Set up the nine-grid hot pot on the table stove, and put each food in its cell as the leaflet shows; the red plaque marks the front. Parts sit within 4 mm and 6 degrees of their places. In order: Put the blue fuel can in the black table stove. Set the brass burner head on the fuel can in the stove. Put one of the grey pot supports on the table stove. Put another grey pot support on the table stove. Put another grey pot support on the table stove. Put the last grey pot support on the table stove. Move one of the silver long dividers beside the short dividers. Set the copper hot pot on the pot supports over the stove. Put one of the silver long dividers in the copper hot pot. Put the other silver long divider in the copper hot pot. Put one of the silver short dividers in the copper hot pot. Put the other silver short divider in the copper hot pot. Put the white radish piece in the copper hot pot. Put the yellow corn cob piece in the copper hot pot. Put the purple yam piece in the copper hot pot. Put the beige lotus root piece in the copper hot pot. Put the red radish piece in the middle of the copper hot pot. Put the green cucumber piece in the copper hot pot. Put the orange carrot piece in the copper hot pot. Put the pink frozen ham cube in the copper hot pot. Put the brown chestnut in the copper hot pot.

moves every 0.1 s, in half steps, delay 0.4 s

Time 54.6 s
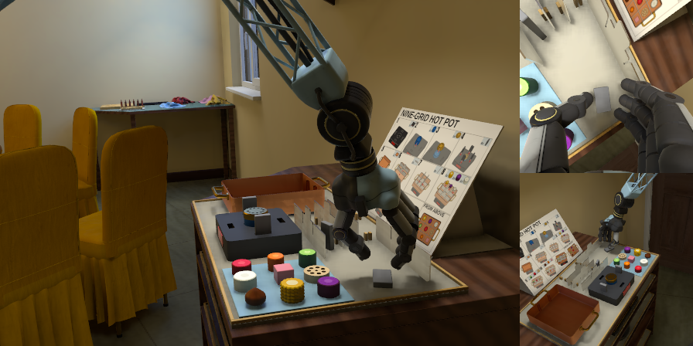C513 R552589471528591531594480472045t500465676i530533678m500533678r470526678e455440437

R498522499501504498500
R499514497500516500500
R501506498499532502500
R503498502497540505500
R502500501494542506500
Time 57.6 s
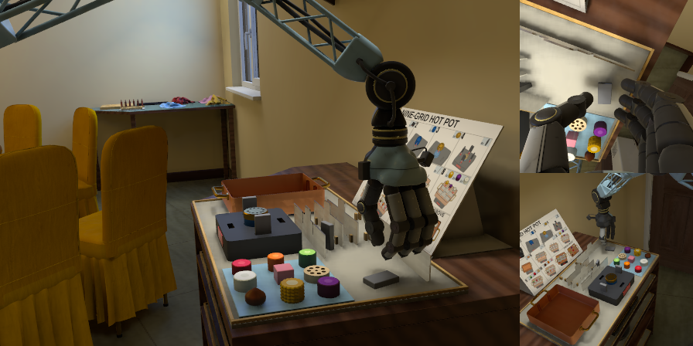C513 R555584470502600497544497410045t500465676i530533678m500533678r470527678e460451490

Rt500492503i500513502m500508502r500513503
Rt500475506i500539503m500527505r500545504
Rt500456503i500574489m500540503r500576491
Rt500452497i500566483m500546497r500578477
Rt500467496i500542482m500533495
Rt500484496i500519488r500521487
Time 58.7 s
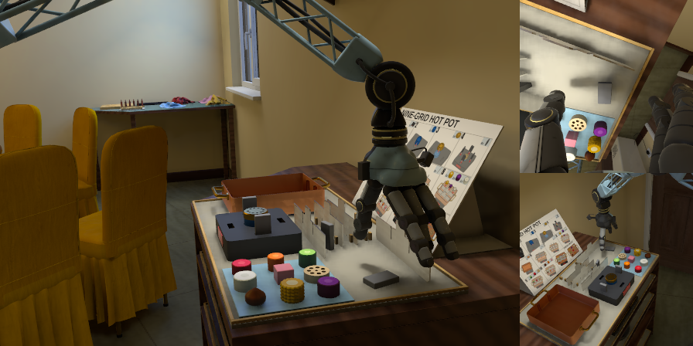C513 R555584470502600497544497410152t500412678i530617663m500590678r470621660e460450490

R500508500t500510500m500490500
R500506500t500510499m500490499
R500506500t500509499m500490499
R500506500t500507499m500490499
R500506500t500506500m500490500
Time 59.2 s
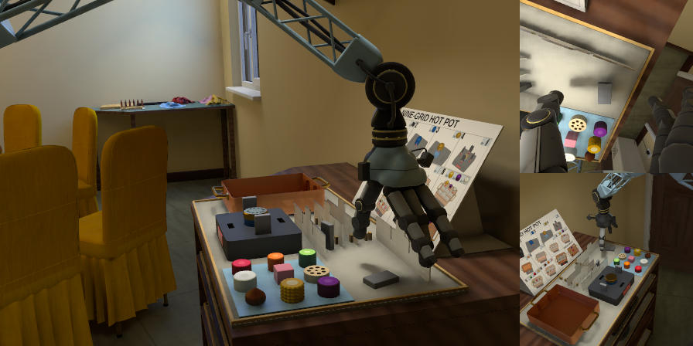C513 R555585470501600497544497410142t500416677i530624657m500581679r470625657e460451490

R500506500t500506500m500490500
R500506500t500507500m500489501
R500506500t500508499m500489500
R501506498t500508500m500489500
R500506500t500508500m500489500
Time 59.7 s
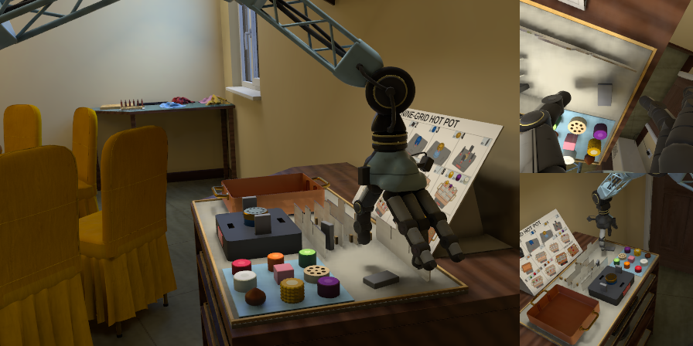C513 R555587470501600497544497410117t500426676i530624657m500567678r470625657e460452490

R500506500t500509500m500489495
R500506500t500509500m500488490
R498506499t500509500m500489486
R500508500t500509500m500490487
R500508500t500509498m500496493
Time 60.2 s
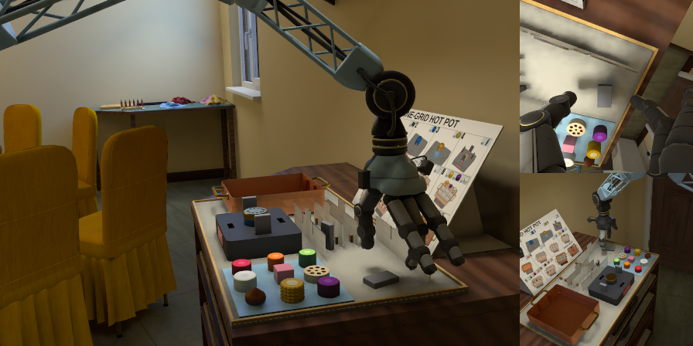C513 R555588470501600497544497410089t500437676i530624657m500550678r470625657e461453490

R500506500t500510493m500497497
R498506499t500511488m500497499
R500506500t500511484
Rt500510488
Rt500505499i500499501m500496499
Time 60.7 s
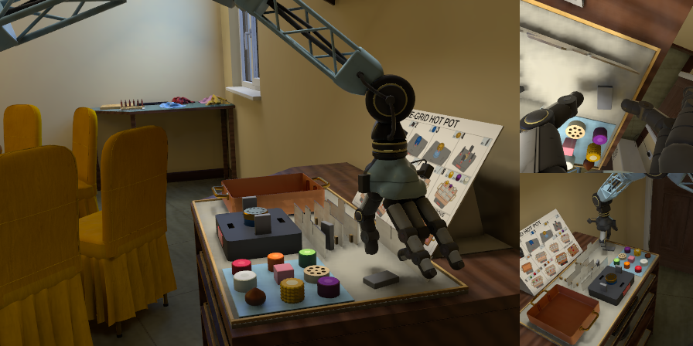C513 R555590470501600497544497410058t500452674i530624657m500534661r470625657e461454489

Rt500502504i500495504m500488496r500497503
Rt500496502i500501500m500501500r500499500
Rt500500497m500504501r500500499
Rt500502496r500502498
Rt500501498i500500501m500498499r500501499
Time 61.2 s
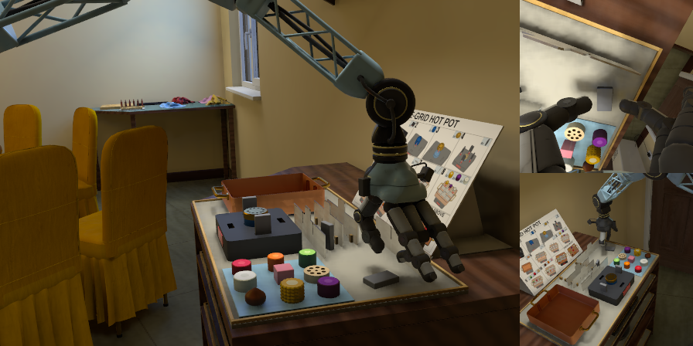C513 R555591470502600497544497410038t500465661i530623658m500527659r470624657e462455489

Rt500505498i500494505m500489496r500497503
R498502499t500500499i500499500m500501500r500501500
R497514501t500501500i500502498r500501499
R499528502i500503497
R499538502i500503497m500503501
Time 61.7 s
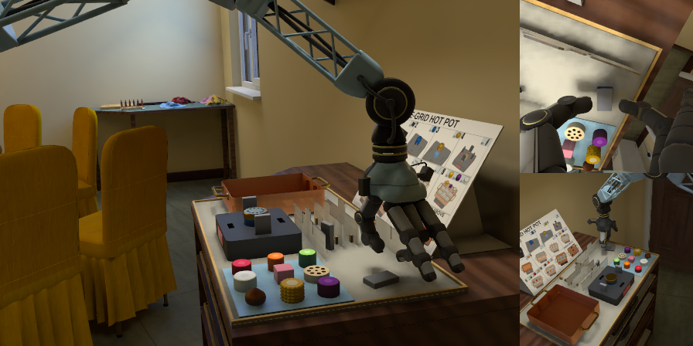C513 R555591470502600497544497410036t500466658i530623659m500526658r470623658e462455489

R500538500i500503497
R500532500498498499500i500507494
R502524501i500507494
R499518502500500500500i500505496
R497516501i500502498
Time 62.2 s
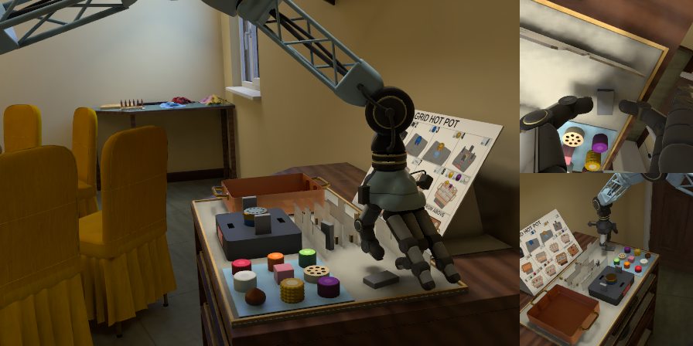C513 R555597470501600497544497410040t500467658i530618663m500530660r470624657e463459489

R498510499
Ri500502498
Ri500503497
R500500500
Rt500502500m500499500
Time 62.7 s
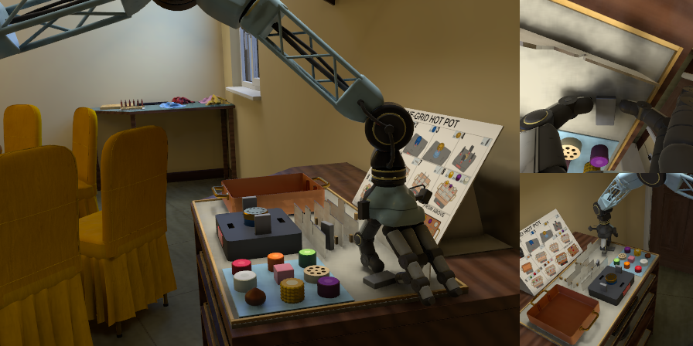C513 R555603470501600497545497411040t500467658i530622659m500530660r470624657e464462489

Rt500506500i500503497m500495500
Rt500509500m500492500
Rt500511500i500503497m500489500
Rt500498499i500503497m500500499r500500501
Rt500499498i500500499m500497497r500496504
Ri500496503r500493506
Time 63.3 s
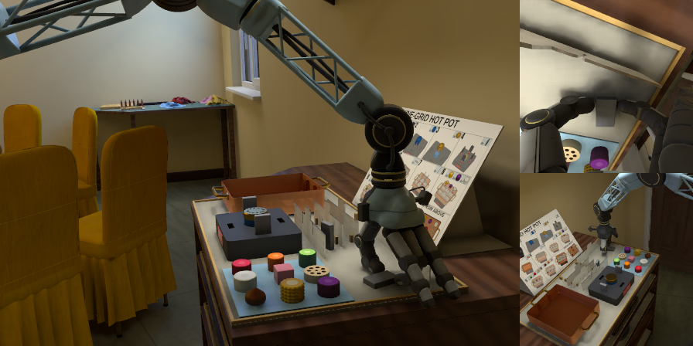C513 R555603470501600497545496411030t500473658i530621660m500526660r470624657e464462489

Rt500503498i500495504m500495498r500493506
Rt500503499i500496503r500492506
Rm500496499r500492506
Ri500499500r500492506
R500496500501500498500m500496499r500492505
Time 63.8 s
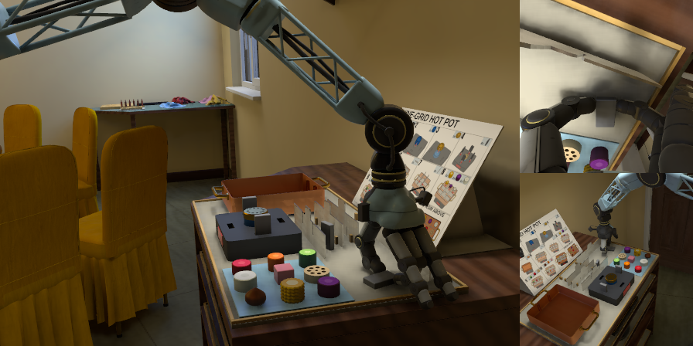C513 R555603470501600497545496411031t500472657i530614666m500525659r470619662e464462489

R497488498506500487500r500494504
R493478496511500476500
R487470494514500471500t500503499r500496502
R484470492517500470500
R481474490517500470500
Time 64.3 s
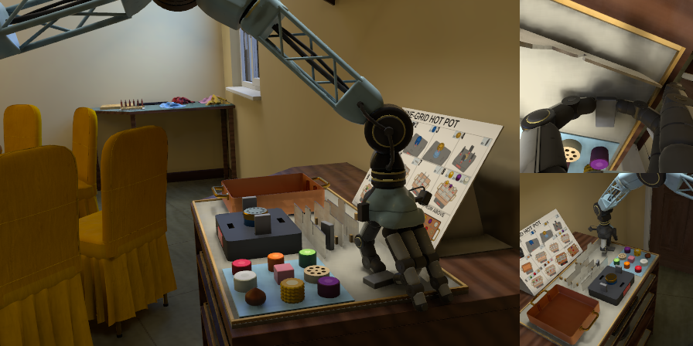C513 R555602470507600499544496410030t500472657i530605672m500525659r470607671e464460488

R479476489514500471500t500502499i500506496m500497499r500497502e478434392
R479482491513500477500t500502500m500497500e481454394
R483488493510500481500t500501501i500519485m500499502r500522484e485472395
R486494493510500485500t500504501m500497502e487484389
R487492491509500487500t500504501e485494380
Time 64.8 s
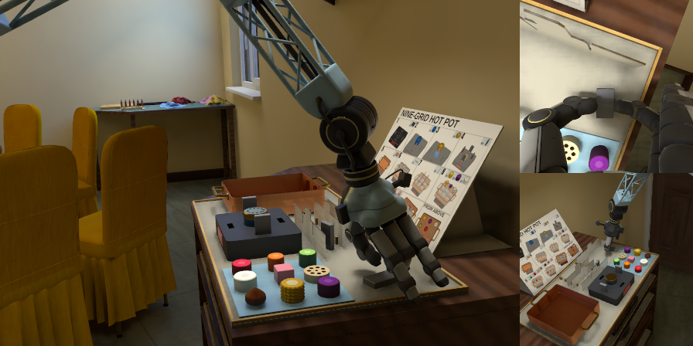C513 R551595468532594511544496410023t500475657i530606671m500521658r470602673e458440469

R492496495507500490500t500501500m500500501e488500409
R497498498t500501500i500504496m500497499r500501500e494502455
Ri500505496m500499500r500501499e500502486
Rm500499499
Rt500502499i500503497m500496498r500497503
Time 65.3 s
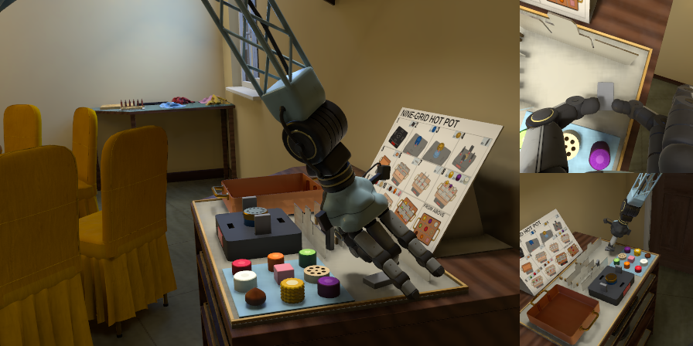C513 R548593466543589517543496410017t500478658i530620661m500518660r470624657e454436444

R500500500t500499500i500504496m500503500r500501500
R504500505497500505500t500496500i500504496m500508501
R508502505494498513500t500492500i500503497m500511501
R511500509491498518500t500490500i500503497m500512500e513504611
R512500508490498519500t500492500m500508500r500502498
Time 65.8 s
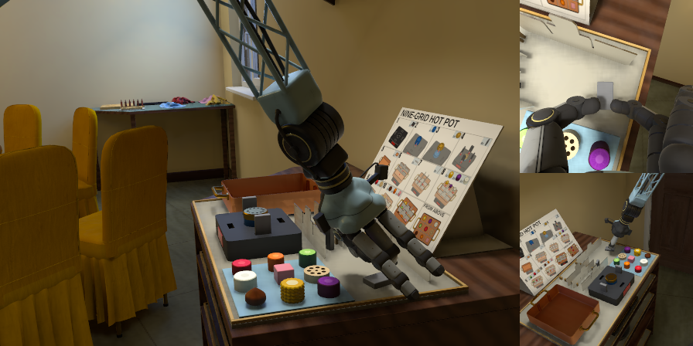C513 R548593466543589517543497410014t500479657i530620661m500516659r470624658e454436442

R514500504487500523500t500495501i500503497
R516502508486498525500t500497500
R518502512485498526500i500503497r500503497
R518502509485498526500t500499500i500506494
R518502509484498525500
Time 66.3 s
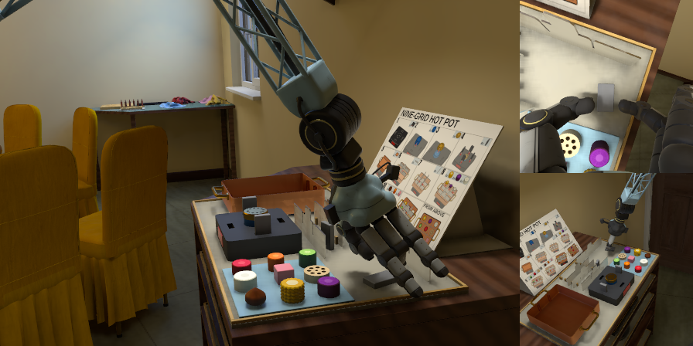C513 R550594467529595512545497411039t500468658i530619662m500530660r470623659e457439466

R515502510485498523500
R512502508487498520500
R508502503492500512500
R503502502497500505500
hold
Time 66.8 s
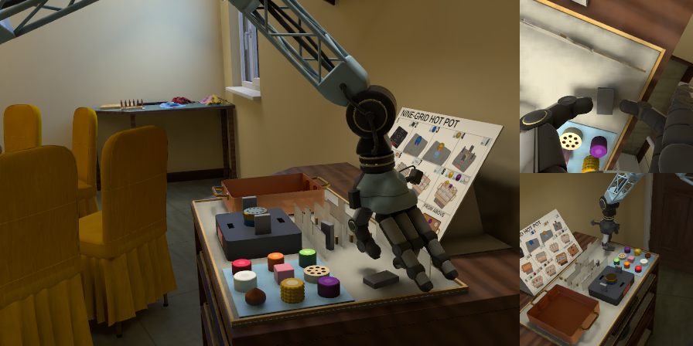C513 R554594470505600499547497412041t500467658i530619662m500531660r470623659e461452486

R500498500
hold
hold
R500512500
R501524498502502501500
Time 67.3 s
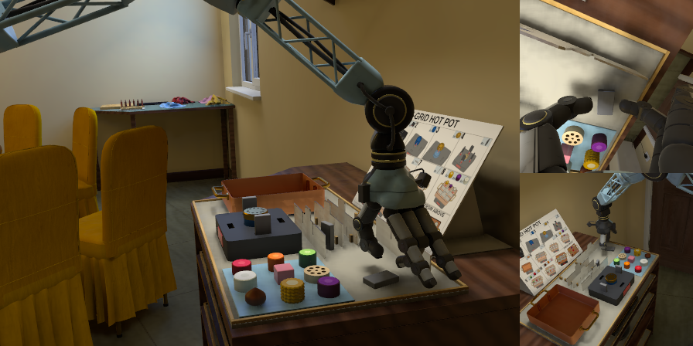C513 R555594470502600497547496412041t500466658i530619662m500531660r470623659e462456489

R499532497
R499528497
R500520500501502498500
R500514500
R498514499
R497514501
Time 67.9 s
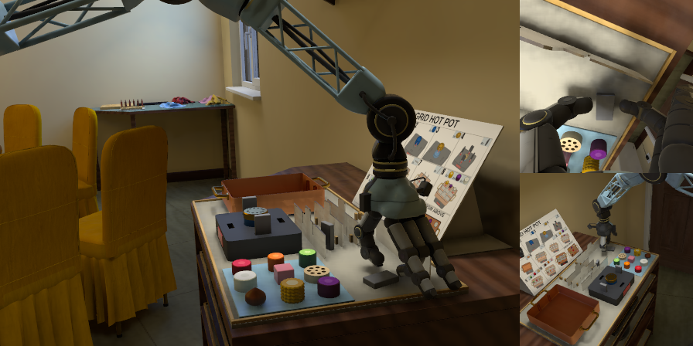C513 R555600470501600497547497412041t500466658i530619662m500531660r470623659e464460488

hold
R500502500
hold
hold
R500502500
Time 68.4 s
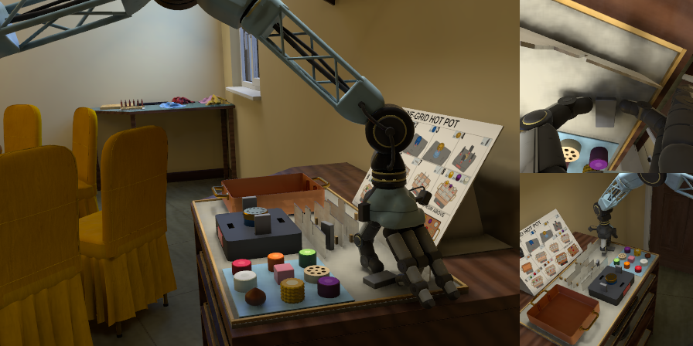C513 R555603470501600498546497411041t500467657i530619662m500531660r470622659e465462488

hold
Rt500500501
hold
R500502500
Rt500500501
Rt500502501m500499500r500502498
Rt500505500m500496500
Rt500508500m500492500
R501504498t500511500m500490500
Rt500501500m500499500
Ri500504496m500498498r500501499
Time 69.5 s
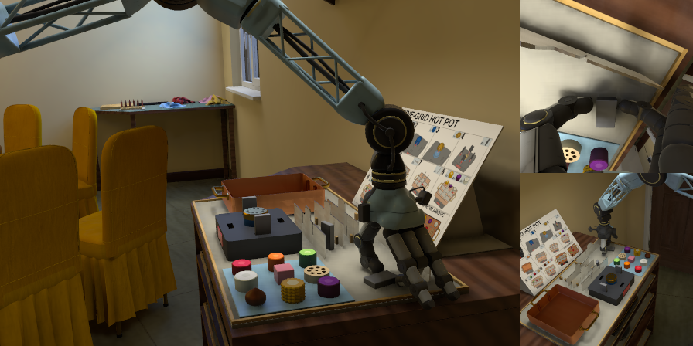C513 R555603470501600498546498411036t500469658i530619662m500528660r470622660e465462488

Rt500499498i500499500m500497497r500497502
Rt500502499i500497503m500494498r500494505
Ri500497503m500495499r500495504
Ri500498501r500497502
Ri500497502r500497502
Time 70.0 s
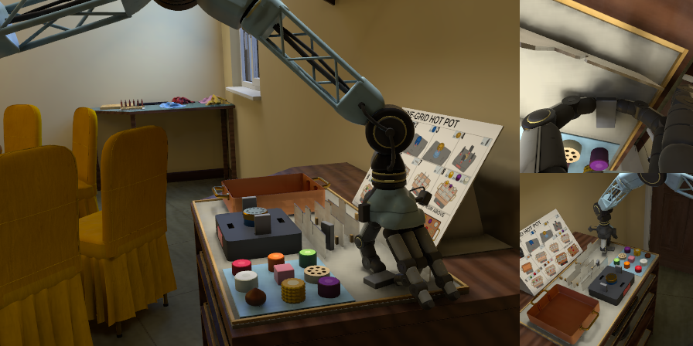C513 R555603470502600498546497411031t500471657i530616665m500526659r470617664e465462487

Rr500497502
Ri500502499r500496503
hold
hold
Rr500501499
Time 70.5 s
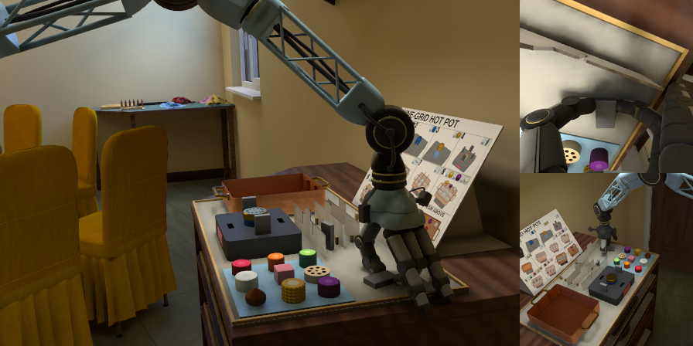C513 R555603470502600498546497411030t500472657i530609670m500525660r470612668e465462488

hold
hold
Rr500498501
hold
Ri500499500r500496502
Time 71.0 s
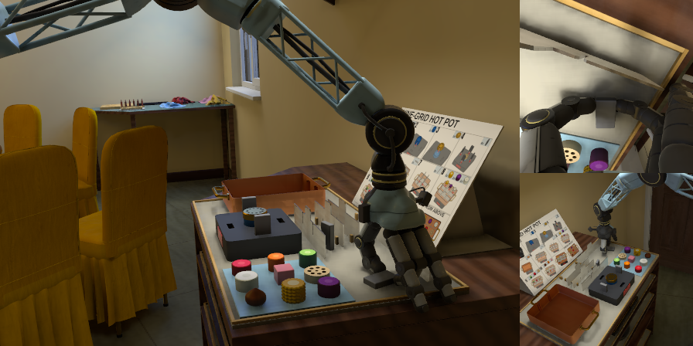C513 R555603470502600498546497411030t500472657i530611668m500525660r470609669e465462488

Rr500496502
Ri500498501r500496502
Ri500494503r500496502
Ri500494504m500495498r500496502
Ri500494503
Ri500495502
hold
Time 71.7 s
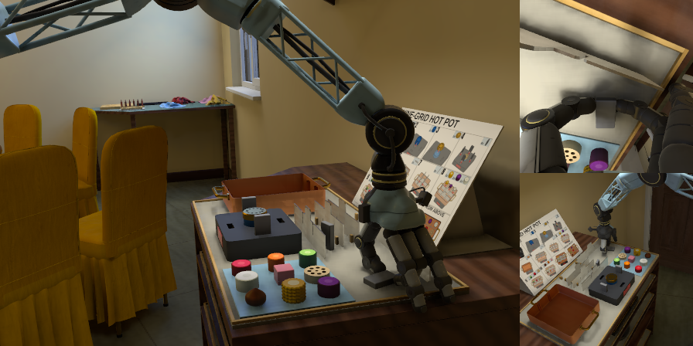C513 R555603470502600498546497411030t500472657i530608670m500525660r470603672e465462488

hold
hold
hold
hold
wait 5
R497498501501500498500
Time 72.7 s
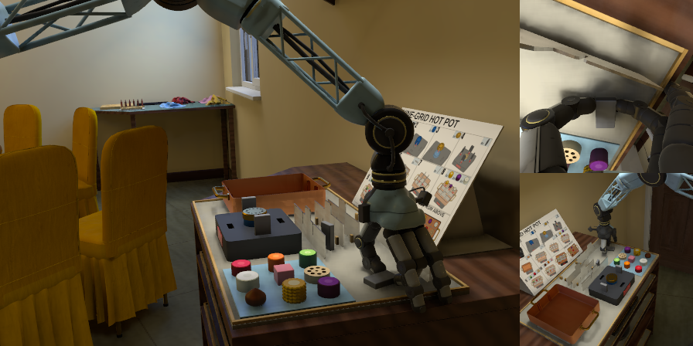C513 R555603470502600497546497411030t500472657i530602672m500525660r470602673e465462488

R497494501503500495500
R497492501505500492500
R498490499504500491500
R497490498504500491500
R496488499505500492500
R493486496509500487500
R492482495510500481500
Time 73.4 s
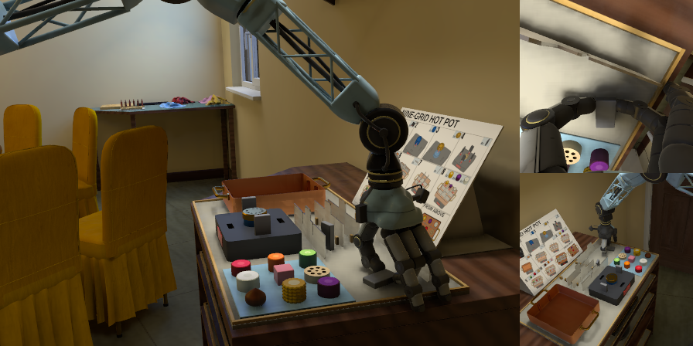C513 R555602470507600500546497411030t500471657i530601673m500525660r470601673e464458486

R486478493514500475500
R481474492516500472500e478432409
R480478487515500474500e479444398
R482484488511500479500
R484490492509500482500
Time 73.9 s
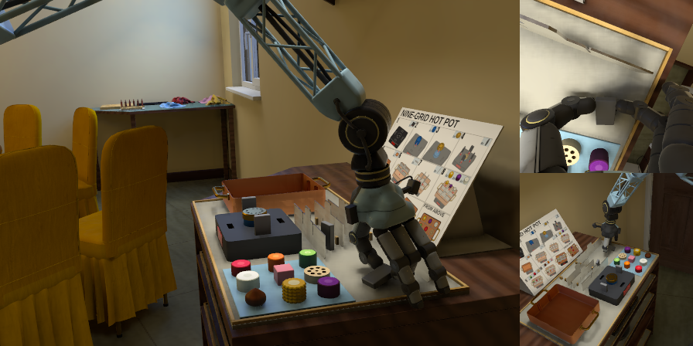C513 R553599469521598507545497411030t500471657i530601673m500525660r470601673e461447477

R484490495509500482500
R483494493510500485500
R484494492510500485500
R486498493509500487500t500503500i500499501m500497500r500499500
R487494491510500485500t500499501i500507497m500502502r500507496
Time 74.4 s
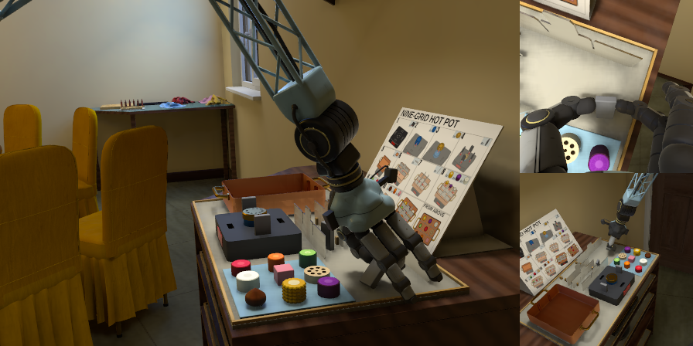C513 R549594467541590517545496411028t500472657i530601673m500523659r470601673e456437451

R486498493510498485500t500502501i500524484m500499502r500524483
R484498492511498483500t500505500m500497501r500523484
R486500493510500485500e469554379
R492500495507500490500t500501500m500499500e481536427
R496502499t500502499i500499500m500497499r500499501e493516471
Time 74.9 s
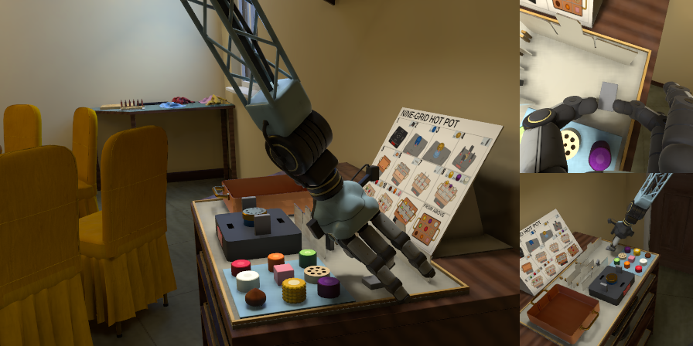C513 R545593465551583523545497411023t500474658i530617664m500520660r470615664e451442419

Rt500500501i500501499m500500501r500501500
Rt500499500i500501499m500500501
Rt500502499i500500501m500498499r500499501
R502502501498500503500t500501499i500498502
R503502502495500508500t500497500i500499501m500504500r500501499
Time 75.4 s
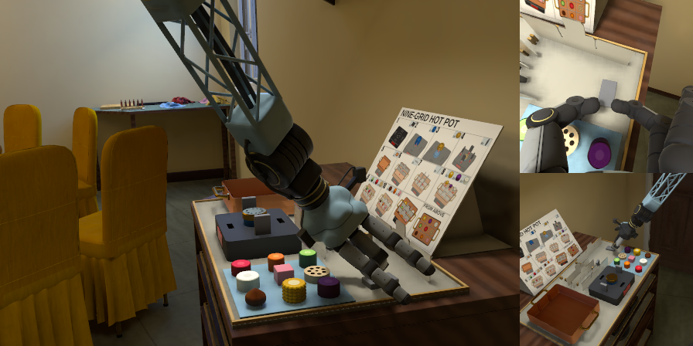C513 R544593464556579525545497410016t500478658i530623658m500517660r470624658e447448404

R508502505493500514500t500491501i500500499m500512501
R509498504492500516500t500489501i500502498m500514501r500503497
R509500504492500516500
R509498501492500516500r500503497
R511500502490502515500i500504496r500504496
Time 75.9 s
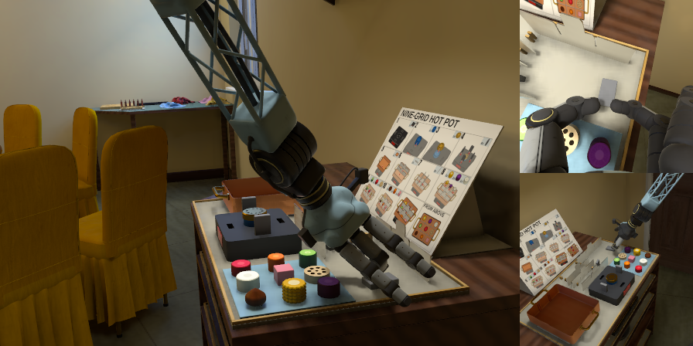C513 R545594465550583523545498411026t500473658i530622660m500523660r470622659e449444413

R509498504490502515500t500499500
R511500505490502515500
R512500503489502517500i500504496e514502624
R511502505490504519500e514512617
R514504504487504523500e515524613
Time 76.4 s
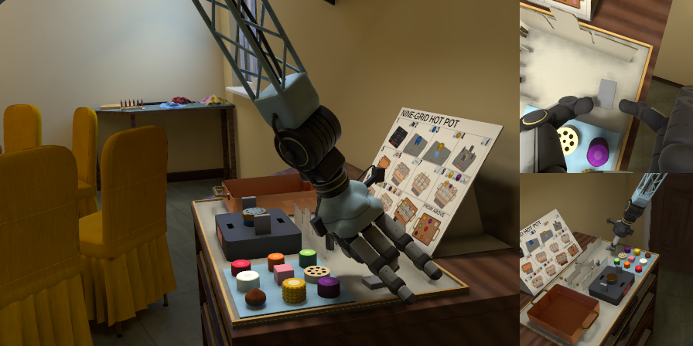C513 R547594465540590518545498411040t500467658i530622659m500530660r470622659e454436443

R517508504485508526500e518542615
R520512506486510529500e519556610
R519512508487512527500
R520514506487514527500
R518514505488514526500
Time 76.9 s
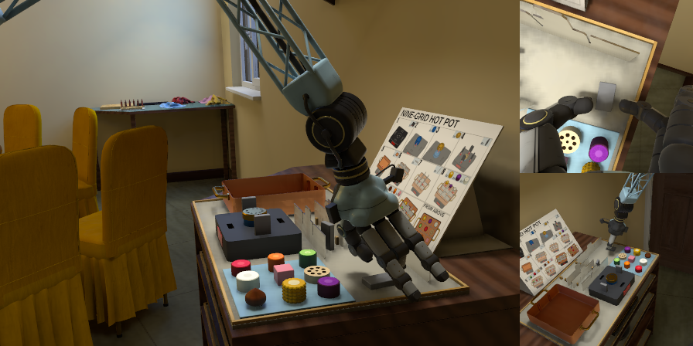C513 R550595466522597508541498409040t500467658i530622659m500530660r470622659e458440470

R514512504491510521500
R506506502
hold
R500500500498500499500
hold
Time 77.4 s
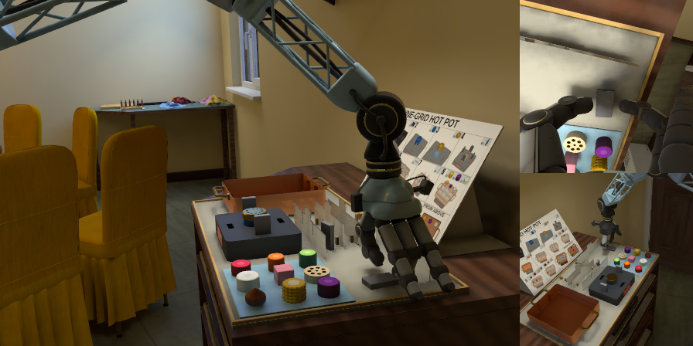C513 R554598468502600498532498405040t500467658i530622659m500530660r470622659e463457487

R500500500
hold
hold
hold
R500510500500502500500
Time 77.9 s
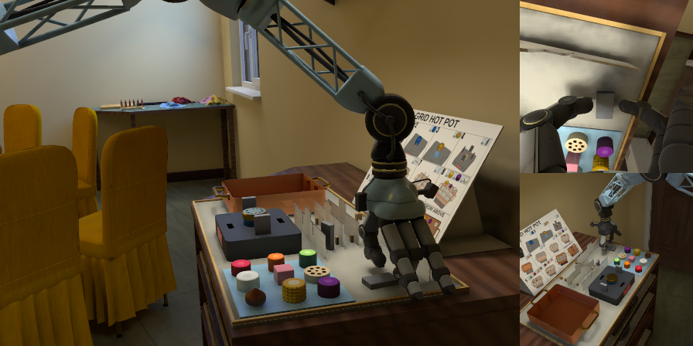C513 R554598467501600497531497405040t500467658i530622659m500530660r470622659e463458488

R502520501
R502524501
R502518501
R498514499
R498512499
hold
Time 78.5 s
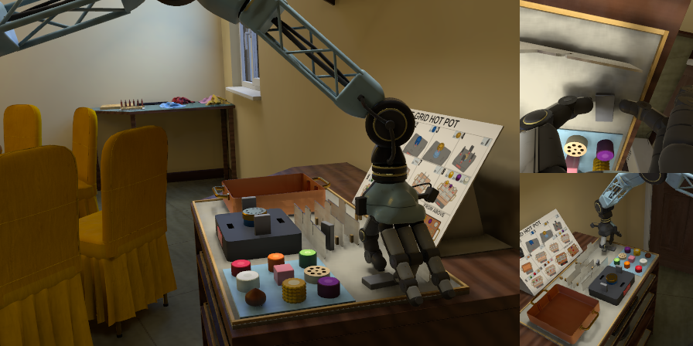C513 R555601468501600497531497405040t500467658i530622659m500530660r470622659e464461488

hold
R500502500
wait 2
Rt500503501i500503497m500497500r500503497
Rt500506501m500493500
Rt500510500m500490500
Rt500511500m500495500r500503497
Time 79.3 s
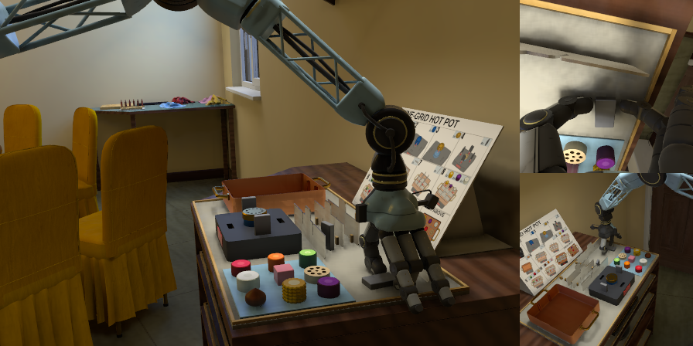C513 R554603468501600497531497405040t500467657i530622659m500530660r470622659e465462488

Rt500499500i500503497m500499499
Rt500499498i500500499m500495497r500500499
Ri500496503r500496503
Rt500502499i500495504m500493497r500495504
Ri500496503m500495498r500496503
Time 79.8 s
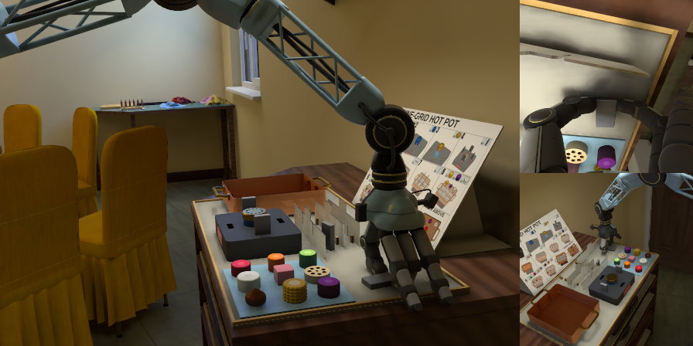C513 R554603468501600497531497405030t500473659i530621660m500526661r470621661e465462488

hold
hold
R498496499504500491500i500501499r500501499
R497492498506500480500t500504499m500492497
R494488498508500474500t500506498i500501499m500490496r500501499
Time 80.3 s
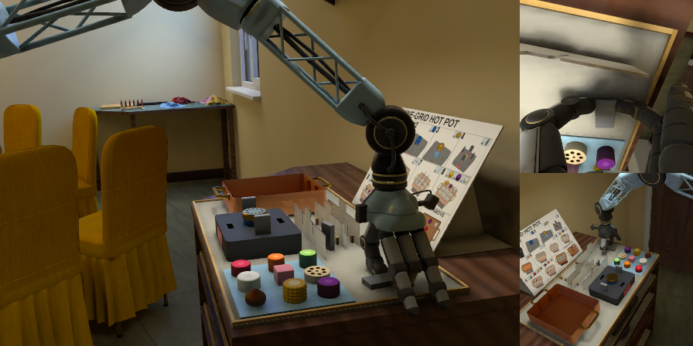C513 R554603468501600497531497405030t500471657i530610669m500524660r470610669e465462488

R494486501509500472500i500501499r500501499
R496488499509500472500m500490496
R493488496509502472500i500503498r500503498
R492488497510500473500
R493488500509500475500
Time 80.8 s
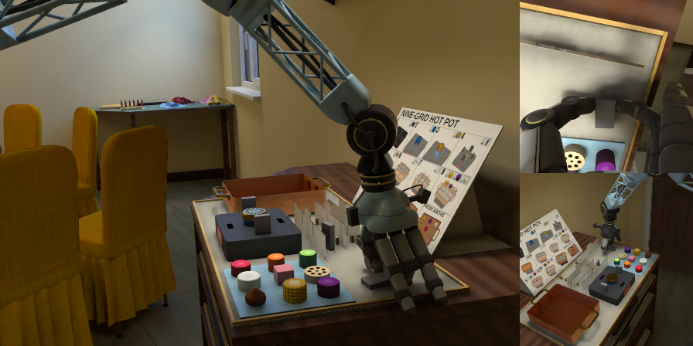C513 R554601468519598503530497405029t500472657i530605672m500524660r470605672e462452483

R494490498508500477500
R493494500509500479500
R494492498508500481500
R493492496508500481500
R494494498508500481500
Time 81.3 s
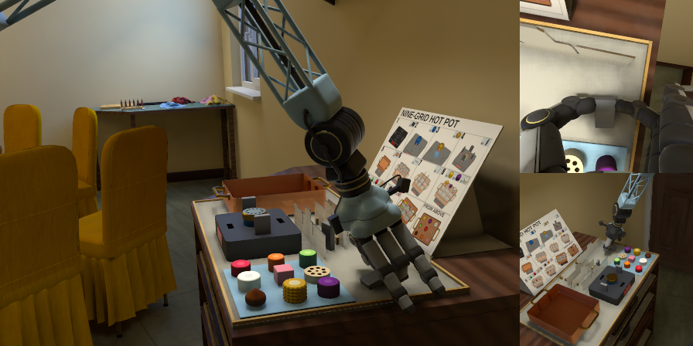C513 R553599467539592509529497404029t500472657i530605672m500524660r470605672e459441462

R495494497508500481500
R495492497507500478500e483536376
R491492499509500475500e480546374
R489492498510498473500e476558372
R491494496511498472500e474568373
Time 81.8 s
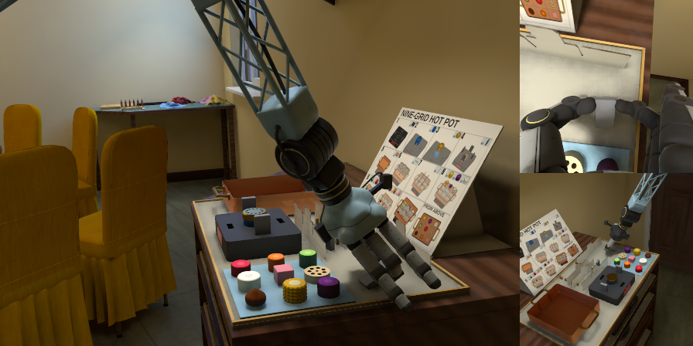C513 R552597467553584513529497404029t500472657i530605672m500524660r470605672e456443433

R492494497511500472500e473576381
R489496498511500472500
R489496498510500473500
R489496495510498473500
R489496498510498473500
